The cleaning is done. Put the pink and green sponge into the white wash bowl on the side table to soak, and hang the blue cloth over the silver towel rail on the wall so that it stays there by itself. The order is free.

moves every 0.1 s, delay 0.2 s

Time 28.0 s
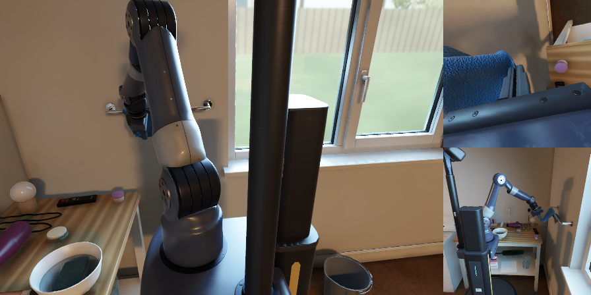C522 R421590494494587550510550414003e461492404

hold
hold
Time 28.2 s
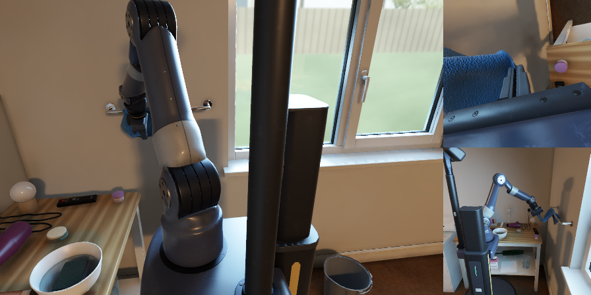C522 R421590494494587550510550414003e461492404

R500499499
hold
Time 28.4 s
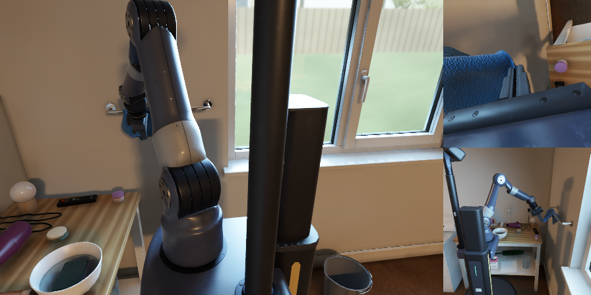C522 R421590494494587550510550414003e461492404

hold
hold
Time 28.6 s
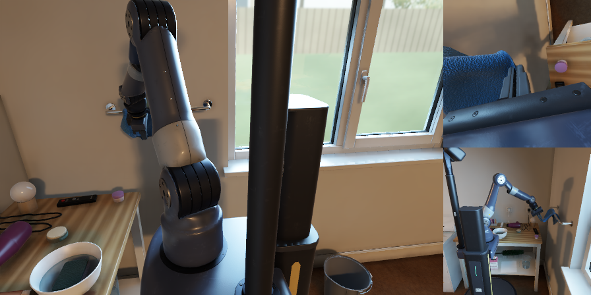C522 R421590494494587550510550414003e461492404

hold
hold
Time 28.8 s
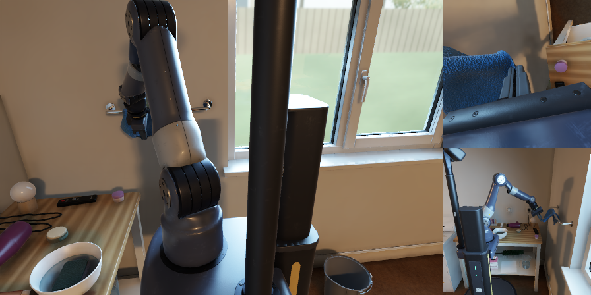C522 R421590494494587550510550414003e461492404

hold
hold
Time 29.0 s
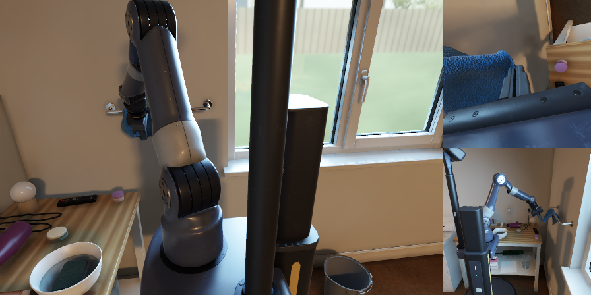C522 R421590494494587550510550414003e461492404

hold
hold
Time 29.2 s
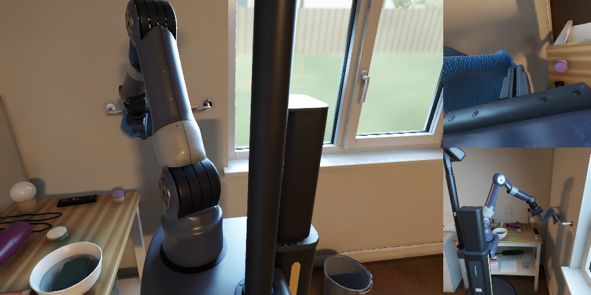C522 R421590494494587550510550414003e461492404

hold
hold
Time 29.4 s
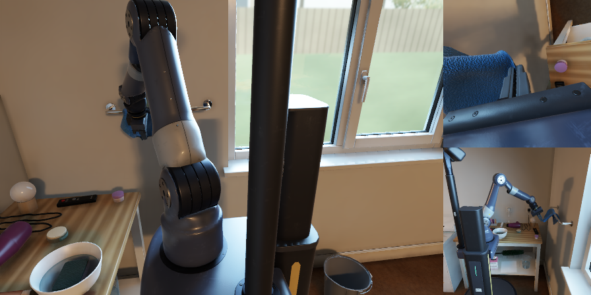C522 R421590494494587550510550414003e461492404

hold
hold
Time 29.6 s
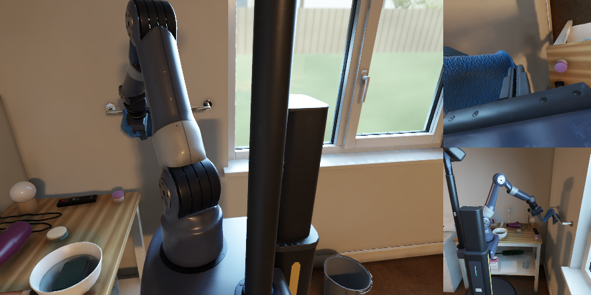C522 R421590494494587550510550414003e461492404

hold
hold
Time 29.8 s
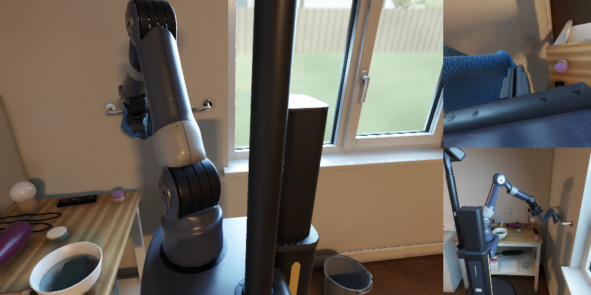C522 R421590494494587550510550414003e461492404

hold
R501499500500500500532
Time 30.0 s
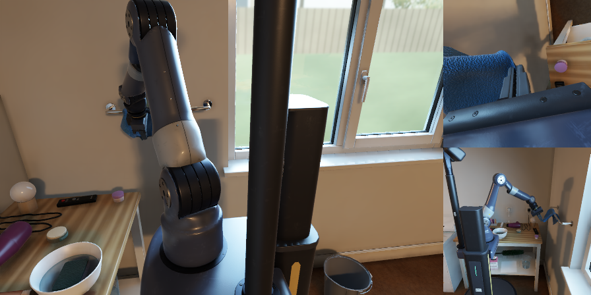C522 R421590494494587550510550414003e461492404

hold
hold
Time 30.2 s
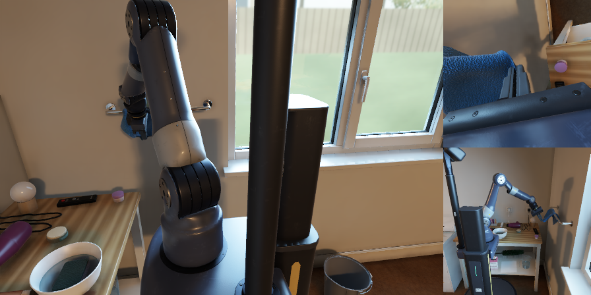C522 R421590494494587550510550414003e461492404

R500500499
hold
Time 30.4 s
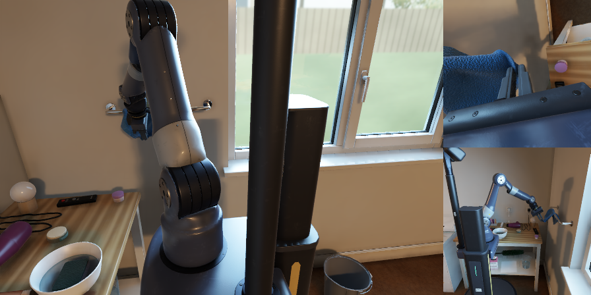C522 R421590494494587550510550414012e461492404

hold
R500499497
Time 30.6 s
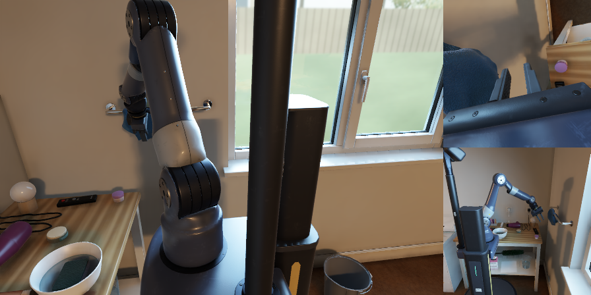C522 R421590494494587550510550414030e461492404

R502498489
R503497478500500500515
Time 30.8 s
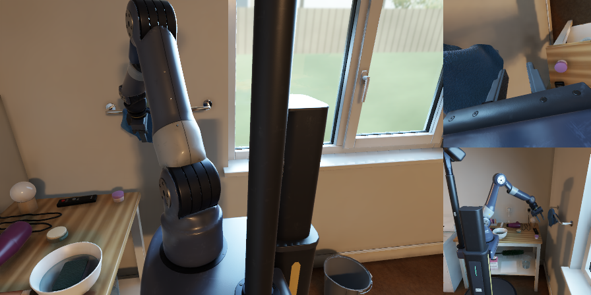C522 R421590494494587550510550414035e461492404

R504495468
R504494461500500500528
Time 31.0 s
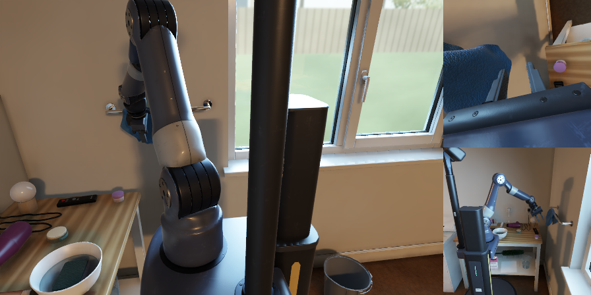C522 R422590492494587550510550414035e461491402

R505494459
R505495462500500500525
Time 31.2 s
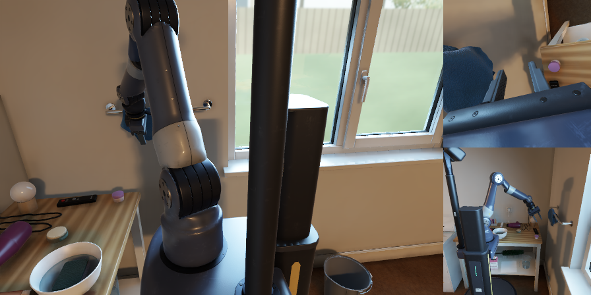C522 R422589485494587550510550414046e463489398

R504496470
R503497479
